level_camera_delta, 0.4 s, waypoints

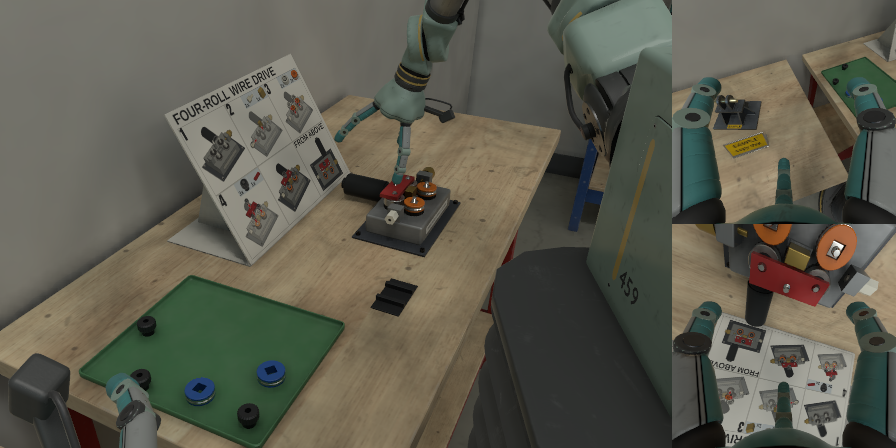R 86 475 1069, -30 94 16, -60 -5 -80, 142, tips 0 -82 147, 71 41 146, -72 41 147. L -175 319 209, -67 47 58, 46 -35 82, 142, tips 0 82 147, 71 -41 147, -71 -41 147. Base. Camera 624, 0 51 86, 100 0 0

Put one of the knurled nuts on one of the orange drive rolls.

R478491504507526525500t500500500i500500500m500500500 L500500500500500500500 B500500500
